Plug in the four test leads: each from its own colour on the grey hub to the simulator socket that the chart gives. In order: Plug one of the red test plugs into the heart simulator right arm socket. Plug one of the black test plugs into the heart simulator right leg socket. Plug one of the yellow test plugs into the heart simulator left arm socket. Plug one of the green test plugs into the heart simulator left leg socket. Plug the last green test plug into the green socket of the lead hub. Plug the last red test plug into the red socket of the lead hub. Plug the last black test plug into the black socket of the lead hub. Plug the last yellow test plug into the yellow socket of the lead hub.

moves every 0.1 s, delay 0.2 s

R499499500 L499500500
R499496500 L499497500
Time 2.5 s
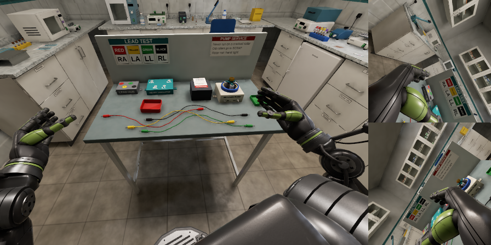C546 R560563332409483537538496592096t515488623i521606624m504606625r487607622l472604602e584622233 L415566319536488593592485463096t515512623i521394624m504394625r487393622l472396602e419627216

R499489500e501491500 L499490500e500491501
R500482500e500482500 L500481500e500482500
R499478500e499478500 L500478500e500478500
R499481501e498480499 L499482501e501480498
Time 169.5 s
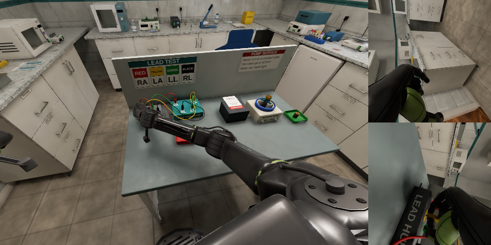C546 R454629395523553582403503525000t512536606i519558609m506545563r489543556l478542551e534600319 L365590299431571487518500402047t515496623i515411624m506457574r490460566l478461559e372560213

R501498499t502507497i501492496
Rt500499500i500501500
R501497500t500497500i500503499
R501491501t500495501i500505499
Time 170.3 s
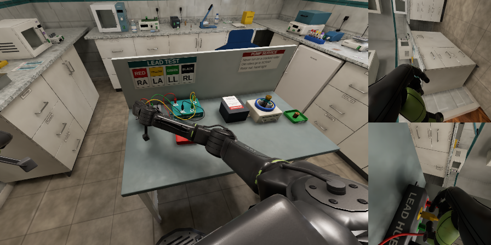C546 R453625396523553582403503526012t513528607i518565608m506544566r489542558l478541553e534599320 L365590299431571487518500402047t515496623i515411624m506457574r490460566l478461559e372560212

Rt502506499i500495500m500501505r500499506l501499505
Rt501505500
Ri501495500
Ri501495500
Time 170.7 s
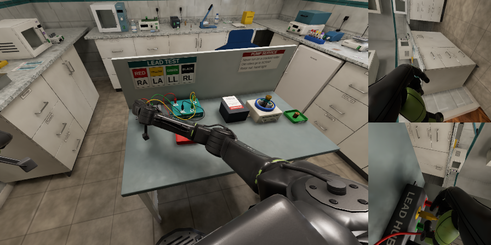C546 R453625396523553582403503526009t517530606i518564608m506543574r490541565l479539558e534598320 L365590299431571487518500402047t515496623i515411624m506457574r490460566l478461559e372560212

Rt500501500i501495500
Rt500502500i500495500
Rt500503500i500499500
Rt500501499i500498499r500500499
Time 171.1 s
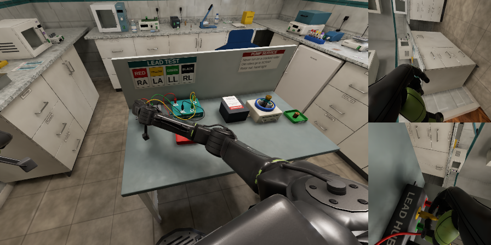C546 R453625396523553582403503526004t517532607i519559608m506544574r490540566l479539560e534598320 L365590299431571487518500402047t515496623i515411624m506457574r490460566l478461559e372560212

Rt501504497i501494496m500500497r500500497l500500498
Rt501508495i502490494l501500497
Rt501509495m500500497r500500497
Rt500507497i501492496m500500497r500500497l501501497
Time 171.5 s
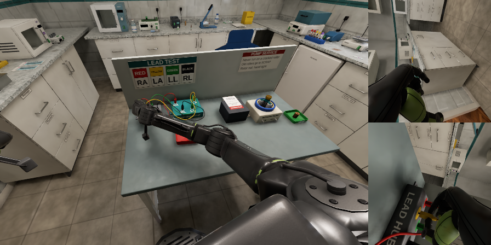C546 R453625396523553582403503526002t518533606i518558608m506544573r490540565l479539558e534598320 L365590299431571487518500402047t515496623i515411624m506457574r490460566l478461559e372560212

Rt500505498i501494497m500500497r500500497
Rm500500497r500500497l500500498
Rm500500497r500500497l500500498
Rt501504498i501495498
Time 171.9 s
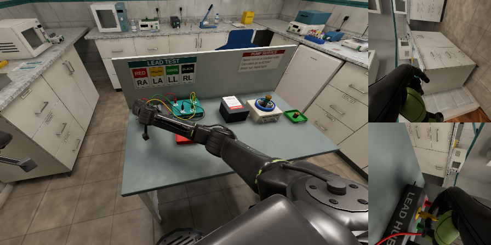C546 R453625396523553582403503526002t517534606i518558608m506544569r490540561l479540555e534598320 L365590299431571487518500402047t515496623i515411624m506457574r490460566l478461559e372560212

Rt500501499i500498499m500500501r500500501l500501500
R501498499t500499500i500501500l500500501
Rt500496501i500503500
R501497499t500494501i499505500l501500501
R501492499i499507500m500500503r500500502l500500502
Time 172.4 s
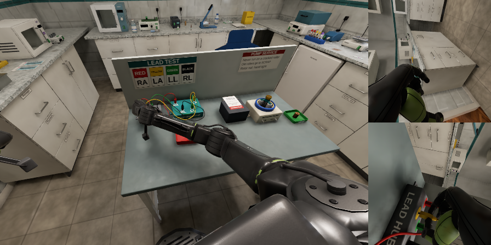C546 R453625396523553582403503526003t517533606i518558608m506544568r490540560l478540554e534598320 L365590299431571487518500402047t515496623i515411624m506457574r490460566l478461559e372560212

R502488499t500499499m500500504l500500503
R502490499i500502500m500500504r500500502
Rm500500503r500500502
R502498499r500500502l500500502
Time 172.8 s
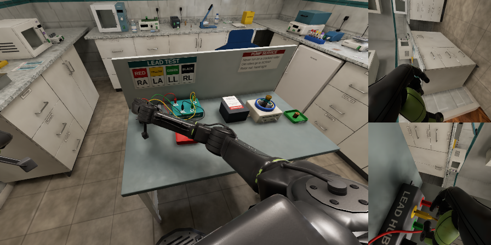C546 R453623395523553582403503525011t517528607i517565608m506544571r490540562l478540556e534598320 L365590299431571487518500402047t515496623i515411624m506457574r490460566l478461559e372560212

Rt500505500i500495500r500500503l501499502
hold
Ri501495500
Rt500502500i501494500
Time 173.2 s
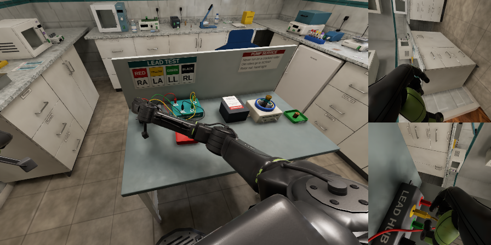C546 R453622395523553582403503525007t517531606i518563608m506544574r490540565l479539559e534597321 L365590299431571487518500402047t515496623i515411624m506457574r490460566l478461559e372560212

hold
Rt500502500i500494500
Rt500502500i500494499
Rt500503500i501495499
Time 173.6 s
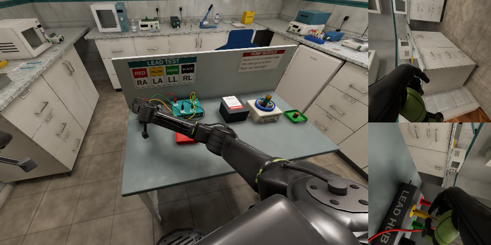C546 R453622395523553582403503526001t517534606i519556608m506544574r490540566l479539559e534597321 L365590299431571487518500402047t515496623i515411624m506457574r490460566l478461559e372560212

Rt500503500i500500499
Rt500501498i500497498
Rt501506496i501493496m500500498r500500498l500501498
Rt501507495i502491495m500500497r500500497l500500497
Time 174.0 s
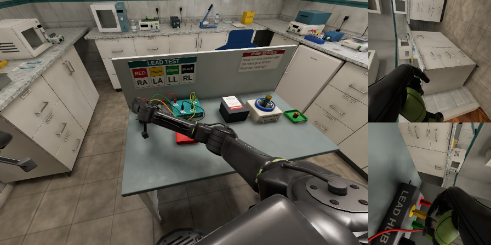C546 R453622395523553582403503526000t517536607i519554608m507544574r490540566l479539559e534597321 L365590299431571487518500402047t515496623i515411624m506457574r490460566l478461559e372560212

Rt501505497i501494497m500500497r500500497l501500497
Rt501506496m500500497r500500497l501500497
Rt501508496i501493496m500500497r500500497
Rt501505497i501495497m500500497r500500497l500500498
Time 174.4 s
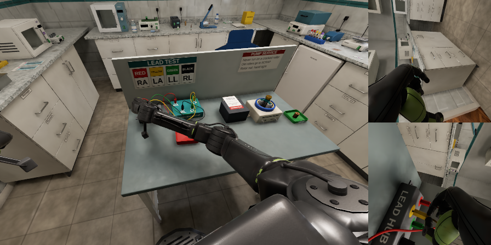C546 R453622395523553582403503525000t518535606i519553608m507544571r490540563l479539557e534597321 L365590299431571487518500402047t515496623i515411624m506457574r490460566l478461559e372560212

Rt501506497m500500497r500500497l500500498
Rt500508496i500493496m500500497l500500498
R502501500m500500497r500501498l500501498
R502503500t502510494i502492495m500500497
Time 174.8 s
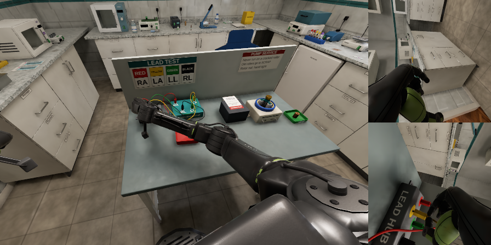C546 R453622395523553582403503526000t517535606i519552608m507544567r491540559l479539554e534597321 L365590299431571487518500402047t515496623i515411624m506457574r490460566l478461559e372560212

R502507499t502512493i502490494m500501498r499501498l500501499
R503512498t502514492i502488493m500501498l500501499
R504516498t502516491i502487492r500501499
R504519499t503517490i503485490r500502499l500501499
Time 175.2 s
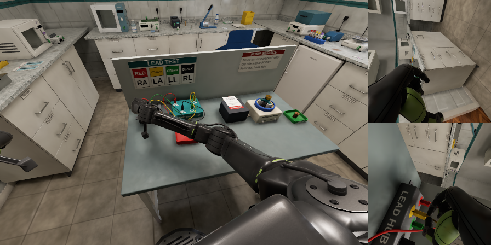C546 R453622396523552582403502525000t517535606i520552607m507544564r490541557l479541552e534598321 L365590300431571487518500402047t515496623i515411624m506457574r490460566l478461559e372560213

R505521500t503518489i503484490
R505521500
R506520499
hold
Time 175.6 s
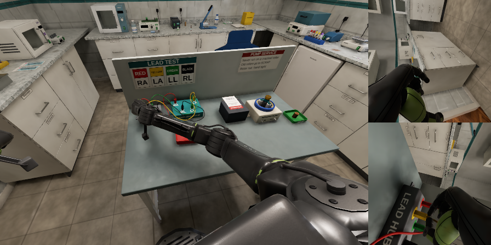C546 R453623396522552583403501525000t516535607i519553607m507545563r490542556l478542551e534599321 L365590300431571487518500402047t515496623i515411624m506457574r490460566l478461559e372560214

R505516500
R504510501
R504504502
R504499502
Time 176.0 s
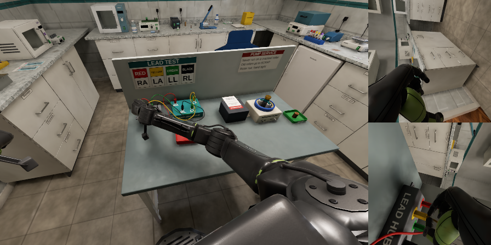C546 R452623396522552582403502525000t516535607i519552607m507545563r490543556l478542551e534599321 L365590300431571487518500402047t515496623i515411624m506457574r490460566l478461559e372560214

R503498502
R503498501
Rt503518489i503485491
Rt503517490i503486490
